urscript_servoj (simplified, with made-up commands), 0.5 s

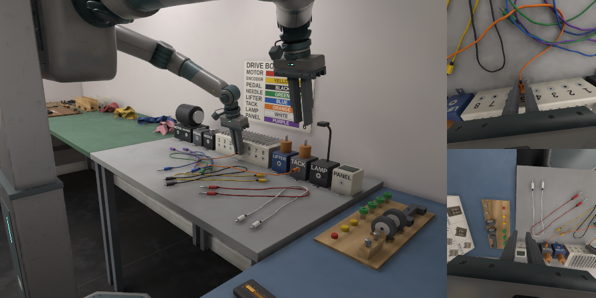R joints 66 91 -74 127 -104 73 -136, 448 -501 294, 24 -1 -97, 9 100 1, 23. L joints 73 5 -111 66 -112 59 -107, 689 -20 48, 23 0 -97, 1 100 0, 13. Torso joints 875. Base. Camera -279 -995 460, 64 71 -28, 74 -67 0
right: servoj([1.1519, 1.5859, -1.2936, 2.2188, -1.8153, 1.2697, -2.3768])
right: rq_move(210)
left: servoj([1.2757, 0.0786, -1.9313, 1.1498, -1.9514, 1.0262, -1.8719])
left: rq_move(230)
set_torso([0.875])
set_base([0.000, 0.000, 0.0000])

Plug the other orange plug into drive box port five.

right: servoj([1.1519, 1.5818, -1.2935, 2.2140, -1.8148, 1.2713, -2.3782])
left: servoj([1.2742, 0.0735, -1.9305, 1.1321, -1.9534, 1.0221, -1.8807])
left: rq_move(255)
set_base([0.000, 0.000, -0.0002])
